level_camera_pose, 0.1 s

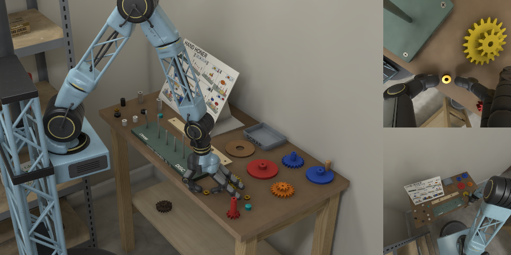R 49 1312 1665, 10 100 -2, 96 -10 -26, 30, tips 0 -28 158, 30 123 158, 0 26 160, -30 124 158. Base. Camera 1321, 0 53 85, 100 0 0
R512828666510600498596490474030t500500500i500500500m500500500r500500500 B500500500

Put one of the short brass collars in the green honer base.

R512828666510600498596490474026t500504500i500501499m500497500r500501499
